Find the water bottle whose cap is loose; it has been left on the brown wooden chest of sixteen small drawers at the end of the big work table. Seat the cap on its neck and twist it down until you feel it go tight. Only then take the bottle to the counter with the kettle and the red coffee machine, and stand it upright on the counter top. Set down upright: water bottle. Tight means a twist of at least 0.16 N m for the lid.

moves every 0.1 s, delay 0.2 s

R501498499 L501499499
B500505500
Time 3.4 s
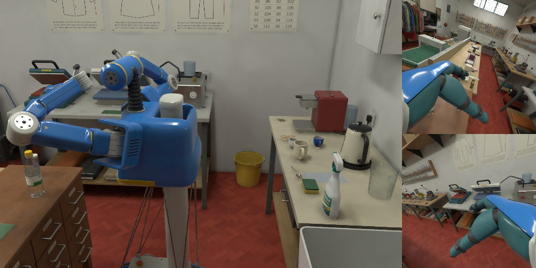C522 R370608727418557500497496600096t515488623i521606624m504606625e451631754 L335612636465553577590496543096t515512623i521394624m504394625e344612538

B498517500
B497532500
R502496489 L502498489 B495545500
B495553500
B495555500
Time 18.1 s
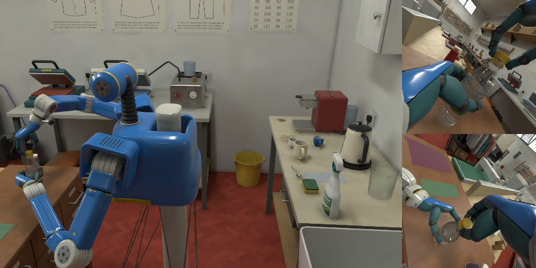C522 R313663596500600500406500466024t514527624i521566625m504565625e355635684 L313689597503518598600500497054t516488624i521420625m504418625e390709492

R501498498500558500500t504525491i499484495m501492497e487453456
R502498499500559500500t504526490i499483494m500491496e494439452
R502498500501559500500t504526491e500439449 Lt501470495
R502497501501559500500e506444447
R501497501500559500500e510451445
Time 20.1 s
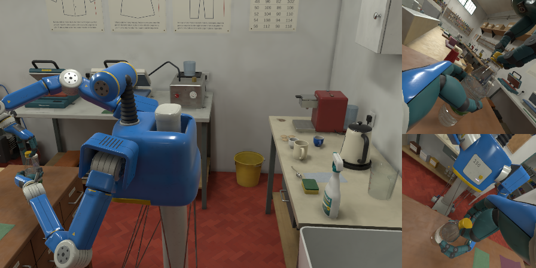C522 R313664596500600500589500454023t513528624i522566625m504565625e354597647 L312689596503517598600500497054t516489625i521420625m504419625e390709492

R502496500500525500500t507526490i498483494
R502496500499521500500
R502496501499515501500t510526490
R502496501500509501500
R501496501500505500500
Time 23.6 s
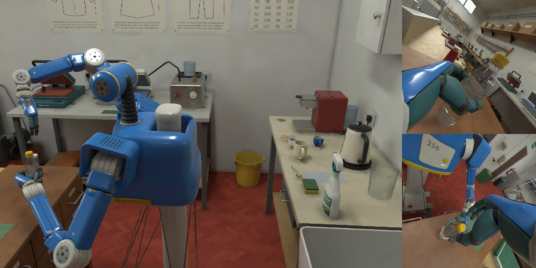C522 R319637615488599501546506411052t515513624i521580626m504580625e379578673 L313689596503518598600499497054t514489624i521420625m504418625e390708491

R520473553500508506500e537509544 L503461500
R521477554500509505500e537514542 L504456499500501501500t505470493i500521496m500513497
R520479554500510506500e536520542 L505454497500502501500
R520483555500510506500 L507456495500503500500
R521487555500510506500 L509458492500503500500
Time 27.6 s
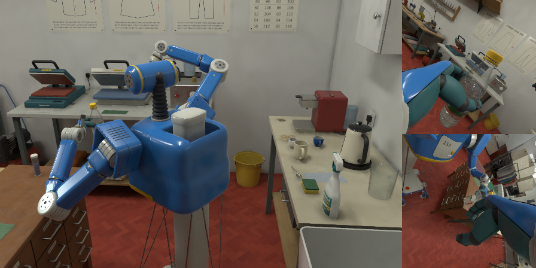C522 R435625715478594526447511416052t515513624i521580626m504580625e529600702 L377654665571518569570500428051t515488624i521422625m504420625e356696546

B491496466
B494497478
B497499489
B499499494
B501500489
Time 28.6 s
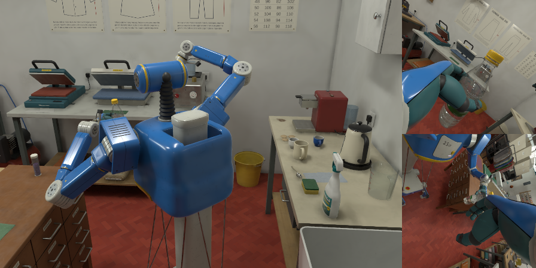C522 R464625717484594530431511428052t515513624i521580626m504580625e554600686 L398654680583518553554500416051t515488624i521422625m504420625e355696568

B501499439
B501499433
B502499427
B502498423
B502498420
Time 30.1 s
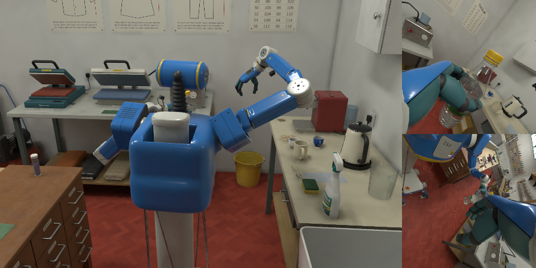C522 R564625687511594533401511501052t515513624i521580626m504580625e603600599 L491654709596518476476500403051t515488624i521422625m504420625e380696664

B501499454
B501499463
B501500472
B500500482
B500500491
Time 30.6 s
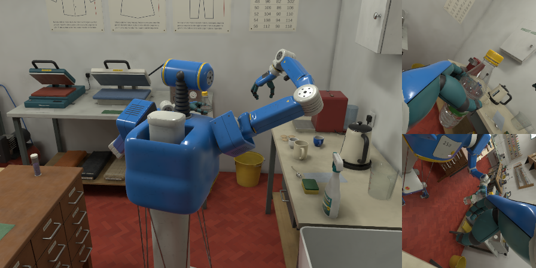C522 R579625671516594531402511517052t515513624i521580626m504580625e603600580 L511654705590518461461500408051t515488624i521422625m504420625e393696678

B501499495
B502499490
B502498481
B504497472
B505496463
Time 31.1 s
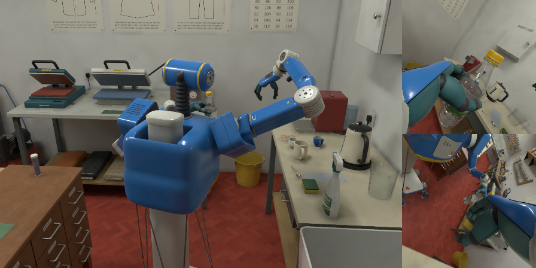C522 R582625668517594530403511521052t515513624i521580626m504580625e603600574 L516654704589518458457500410051t515488624i521422625m504420625e398696682

B506496453
B507495445
B508494438
B509493433
B510492428
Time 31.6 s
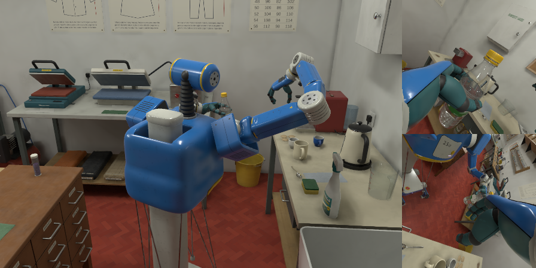C522 R598625649522594526408511538052t515513624i521580626m504580625e602600554 L539654697580518442441500419051t515488624i521422625m504420625e419696697

B510492422
B510492419
B511492418
B511491417
B511491417
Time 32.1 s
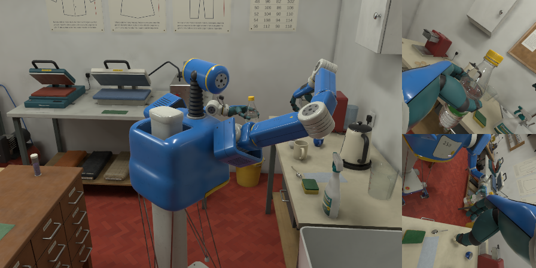C522 R616625615529594519422511562052t515513624i521580626m504580625e593600522 L573654678560518422421500439051t515488624i521422625m504420625e458696711

B511491418
B510492420
B509492425
B509493430
B509494435
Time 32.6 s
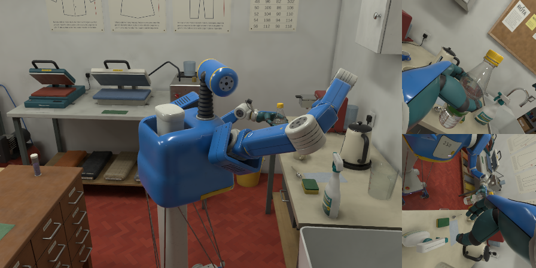C522 R624625576533594510444511582052t515513624i521580626m504580625e574600494 L601654648535518408406500465051t515488624i521422625m504420625e500696714

B508494441
B507495449
B506496458
B504497467
B503497475
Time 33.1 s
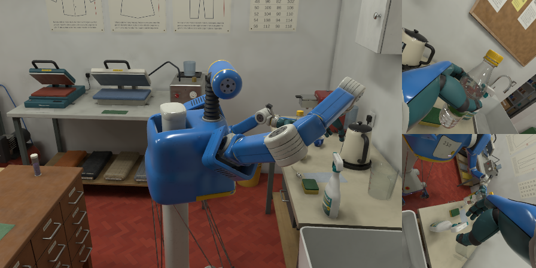C522 R622625546534594503463511592052t515513624i521580626m504580625e556600478 L615654622514518403401500486051t515488624i521422625m504420625e530696709

B502498485
hold
hold
hold
hold
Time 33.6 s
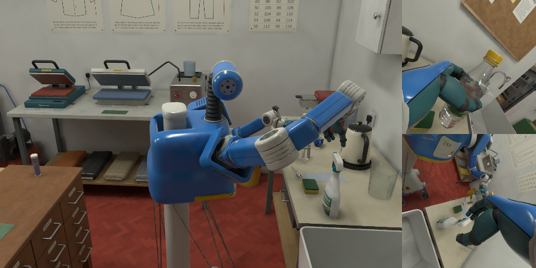C522 R620625541534594501467511594052t515513624i521580626m504580625e552600475 L617654617510518402401500490051t515488624i521422625m504420625e536696707

hold
hold
L510498499501497500500
L524499498502495500500
L539501496502491501500
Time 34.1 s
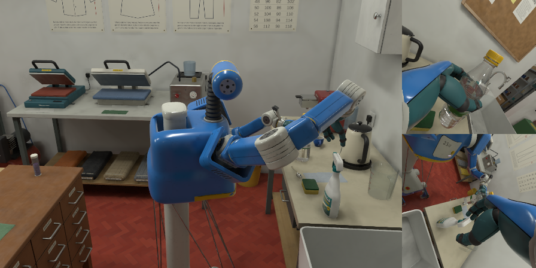C522 R620625542534594501467511594052t515513624i521580626m504580625e552600475 L618654617511518402401500488051t515488624i521422625m504421625e537696706

L548504495503489501500
L552509494503488501500t503469494m501511497
L551514494503488501500
L548521495503488501500
L545526496503488501500
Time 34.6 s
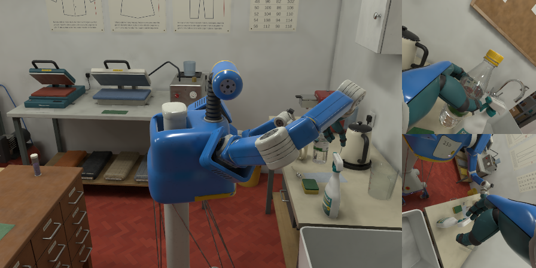C522 R620625541534594501467511594052t515513624i521580626m504580625e552600475 L644660615529523407405499470051t515488624i521422625m504420625e551696696

L540532496503489501500
L536538496503490501500
L529544497502492500500
L523548498502493500500e496514480
L515546500
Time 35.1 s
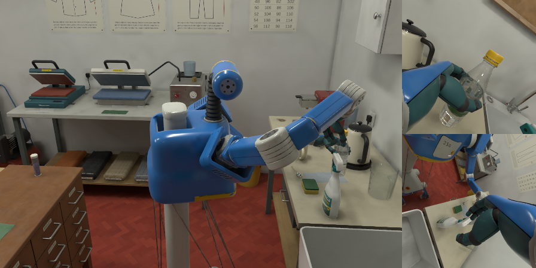C522 R620625541534594501467511594052t515513624i521580626m504580625e552600475 L663677613542528414410499456051t515488624i521422625m504420625e556702682

L508539500501497500500
L503530501
L500521501
L499510501500499500500
hold
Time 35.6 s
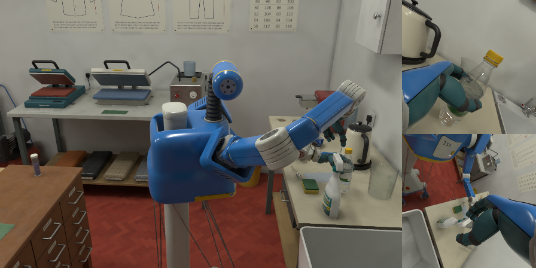C522 R620625541534594501467511594052t515513624i521580626m504580625e552600475 L668696612546529416412499452051t515488624i521422625m504420625e553707677

hold
L498497501
hold
L498499501
L498501501
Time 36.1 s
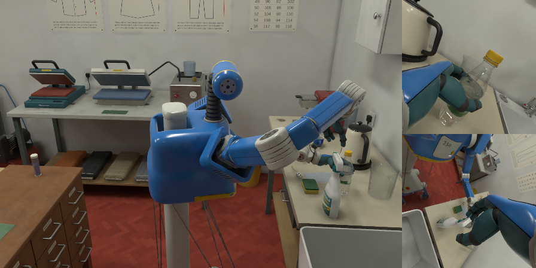C522 R620625541534594501467511594052t515513624i521580626m504580625e552600475 L668697612547529416413499451051t515488624i521422625m504420625e552708676

L498503501
L498503501t505469494i499520496
L498503501
L498504501
L499504501
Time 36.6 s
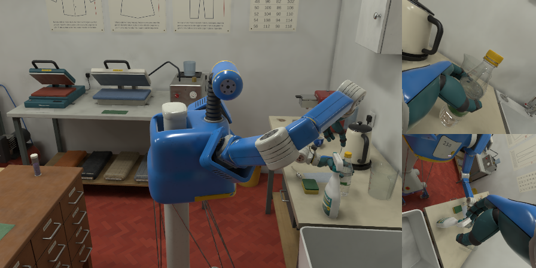C522 R620625541534594501467511594052t515513624i521580626m504580625e552600475 L668699613546529416413499451051t515488624i520422625m504421625e552708676

L499504501
L498497501
hold
hold
hold
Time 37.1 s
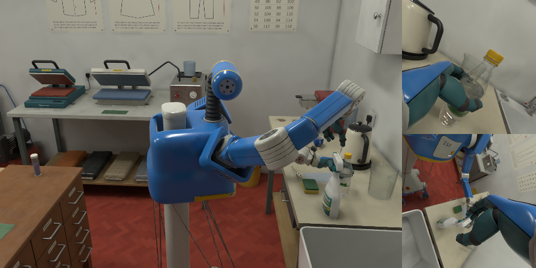C522 R620625541534594501467511594052t515513624i521580626m504580625e552600475 L668700612547529416413499451051t516488624i521422625m504421625e551708676

hold
hold
Lt502481497i500512498m500507498
L499497501t500497500i500502500m500501500
Lt500502500i500498500m500498500
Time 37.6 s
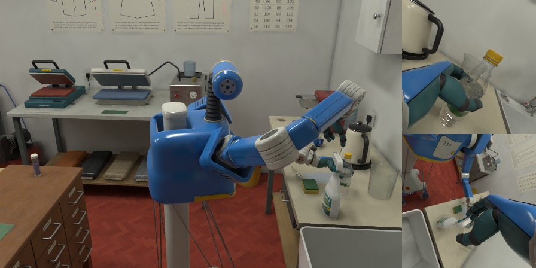C522 R620625541534594501467511594052t515513624i521580626m504580625e552600475 L668700612547529416413499451052t516488624i520422625m504421625e551708676

Lt500503500i500496500m500496500
Lt501506500i500492500m500492500
Lt501518500i500480500m500481500
Lt501520499i500483501m500482500
L499499502t500513499
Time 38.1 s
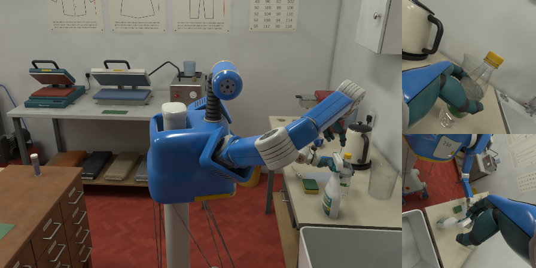C522 R620625541534594501467511594052t515513624i521580626m504580625e552600475 L668699612547529416413499451071t516497625i521412626m504411626e551708676

L495496507t499502499i500496499
L490493515
L483488524t499498501
L478484529
L472477532
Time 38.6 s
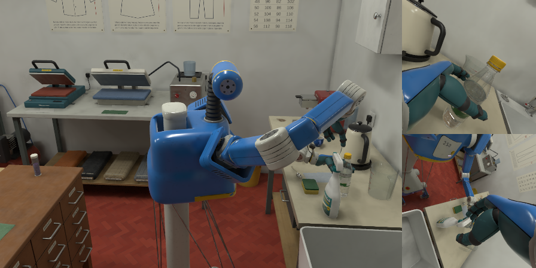C522 R620625541534594501467511594052t515513624i521580626m504580625e552600475 L665698617547529416413499451094t515508624i521399625m504398625e549708680

L468472532
L465468527e479490533
L465466521
L467466515
L472470510
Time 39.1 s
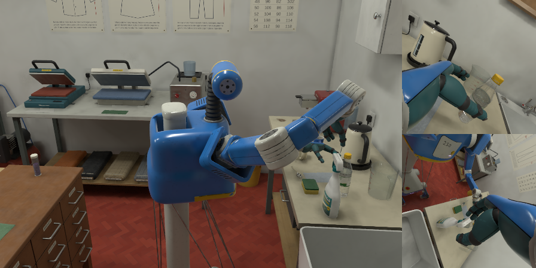C522 R620625542534594501467511594052t515513624i521580626m504580625e552600475 L648683632547529416413499451094t515508624i521399625m504398625e538705695

L478476506
L485483504
L491490502
hold
hold
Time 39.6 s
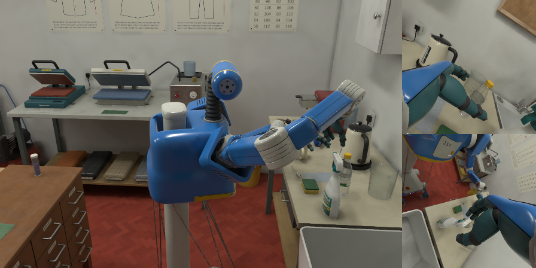C522 R620625541534594501467511594052t515513624i521580626m504580625e552600475 L640674634547529416413499451094t515508624i521399625m504398625e534703700

hold
hold
hold
L499499500
hold
hold
L499498500
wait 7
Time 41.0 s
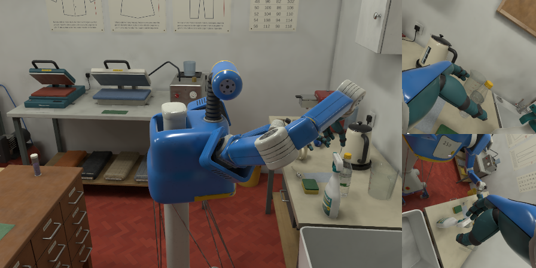C522 R620625541534594501467511594052t515513624i521580626m504580625e552600475 L640674634546529416413499451094t515508624i521399625m504398625e534703700

hold
hold
hold
hold
hold
